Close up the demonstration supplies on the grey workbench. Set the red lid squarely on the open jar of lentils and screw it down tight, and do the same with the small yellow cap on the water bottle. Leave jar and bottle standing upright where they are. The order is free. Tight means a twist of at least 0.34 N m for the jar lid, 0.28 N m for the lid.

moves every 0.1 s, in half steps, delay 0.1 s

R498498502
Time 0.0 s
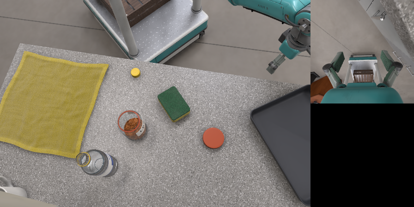C570 R589699353500600500420500440096

R498494502498500498500
R494490502496500498500
R488484503492502495500
R484476505487502491500
R478466504481502485500
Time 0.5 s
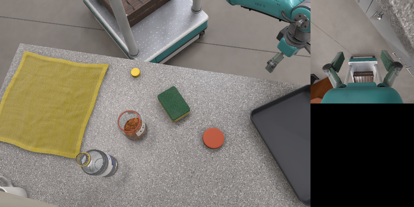C570 R587697354503600495419500441096

R472456504475502482500
R467450506473504482500
R467448508471504480500
R464448503469504480500
R458448497469506480500
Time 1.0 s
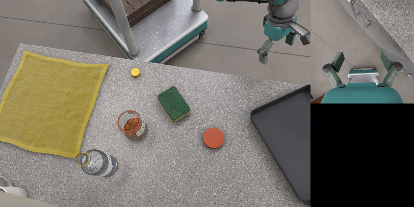C570 R579684355520593471418500443096

R451448488471506482500
R440448473471508482500
R431454459473512484500
R426462446477514488500
R425470436483514491500
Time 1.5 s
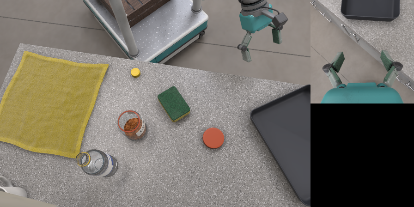C570 R563671347531578445413500451096

R425478428488512495500
R428488424494514498500
R430494424498514500500
R432496423498514500500
R434496423500514500500
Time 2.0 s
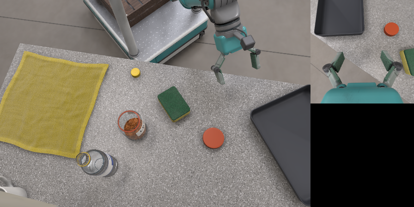C570 R543668326526572436408500462096

R436498423500514500500
R436498423500514502500
R441498433500512502500
R452498444500510500500
R465498459500508500500
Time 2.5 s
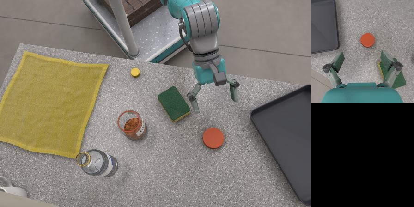C570 R526668305518573434404500473096

R478498476
R489498489500502500500
R496498498500502500500
hold
hold
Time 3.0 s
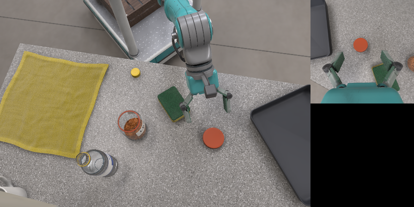C570 R522668300516573434403500476096

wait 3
R502494504
hold
hold
R500498502500500500488
R502504498
R505512492
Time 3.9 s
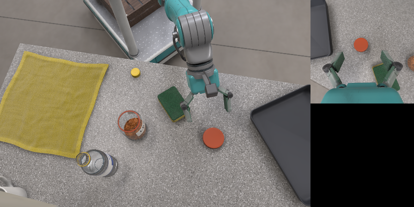C570 R522668300516573434403500476096

R509524487500498500500
R511532481
R509526483498498500500
R507516490
R504508498
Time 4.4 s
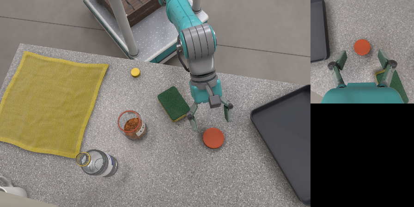C570 R524675296517573434403500475084

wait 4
R498496502
hold
hold
hold
R500500498
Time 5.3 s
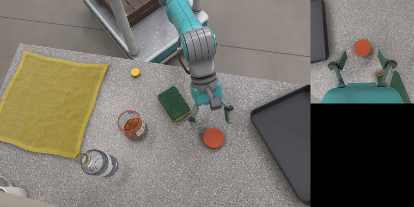C570 R525676295517573434403500475084

R500506494
R503516488
R503524482
R506528478
R506526480500500500500
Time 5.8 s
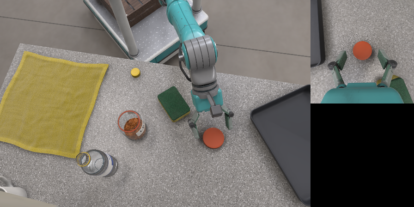C570 R526681291517573434403500475084

R503518486
R501508492
R500502498
hold
R500498504500500500466
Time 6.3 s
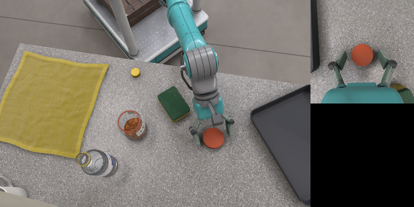C570 R526685288517573434403500475084

hold
hold
hold
hold
hold
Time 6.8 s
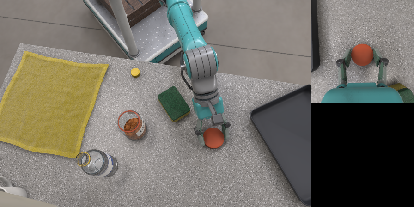C570 R526685288517573434403500475059

hold
hold
R500486502
R498474502500498500500
R490460501500492500500
R478448504500488500500
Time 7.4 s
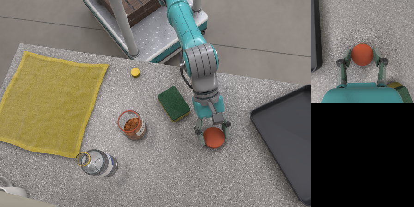C570 R526682288518573434404500474059

R463444507500480500500
R451446508498472500500
R441448508498466498500
R437448509498464498500
R435446511498462498500
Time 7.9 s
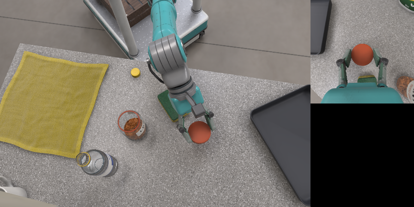C570 R514668290534572440413500451059

R435448511500462500500
R435448509500464500500
R437450511500464498500
R435456511500462498500
R435460511500462500500
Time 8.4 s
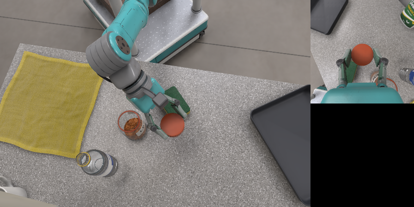C570 R496654292554571455436500423059

R435466511500464500500
R437474513500466502500
R439484513502466504500
R443492512502470504500
R445500510502478502500
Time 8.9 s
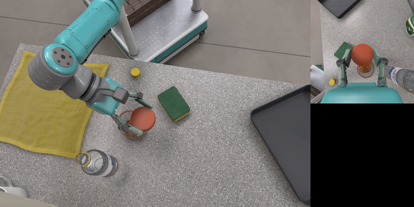C570 R478648295565572476465500406059

R451508508500484502500
R465512507500492502500
R479510506
R490504505
R496498504500498500500
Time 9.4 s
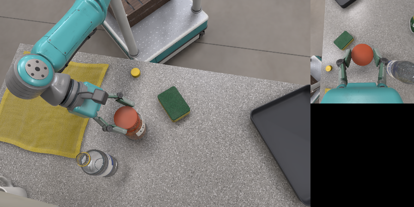C570 R468651296566573483475500403059

hold
R502496502
hold
R504500504
R504504506
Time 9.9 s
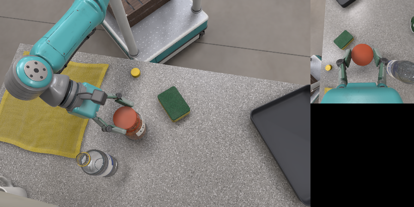C570 R468651296566573484476500403059

R504508504
R502508504
R500508504
R500508502
R500508502
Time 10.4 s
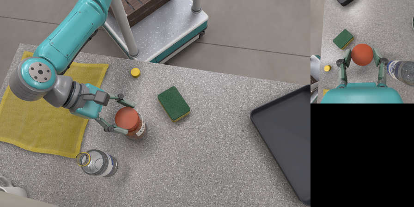C570 R468654296566573484476500403059

R500506504
R500506504
R502506502
R502506502
R500508502
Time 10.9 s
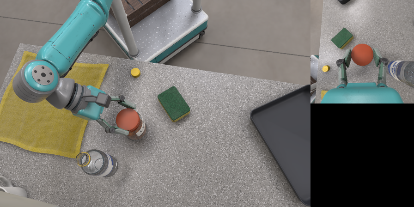C570 R468656296566573484476500403059

R500496502
hold
hold
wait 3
R502508504500516500500
R504518502502532502500
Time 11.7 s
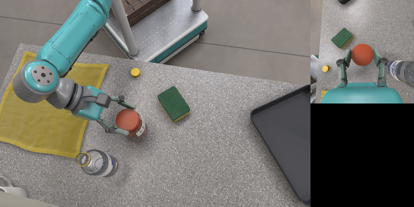C570 R468656296566573484476500403059

R504524504504536502500
R504528504504536500500
R504530502504536502500
R504530502504536502500
R504530502504536500500
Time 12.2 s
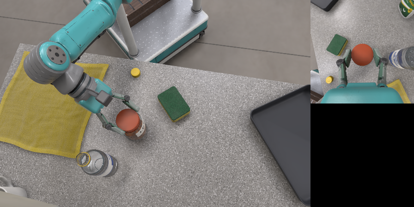C570 R468657296557573463446500416059

R504530502504538500500
R504530502504538502500
R504530502504536502500
R502530502504536500500
R502530502504536500500
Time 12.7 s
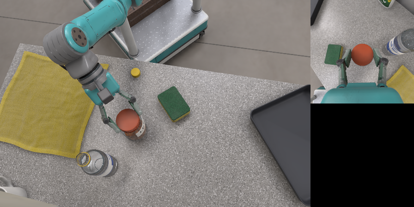C570 R468657296541573445420500440059

R502530502506536502500
R502530502506536500500
R502530502504536500500
R502530502506536500500
R502530502506536500500
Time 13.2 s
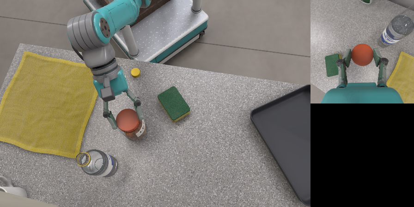C570 R468657296520573435404500471059

R502530502506536500500
R502530502506536500500
R500530502506536500500
R500530502506536500500
R500530502506536500500
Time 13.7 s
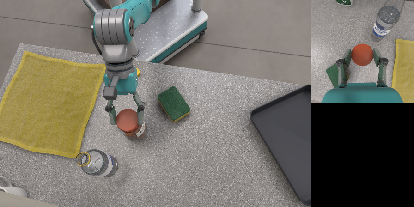C570 R468657296496573432400500505059

R500530502506536500500
R500530502506536500500
R500530502506536500500
R500530502506538500500
R500530502506538500500
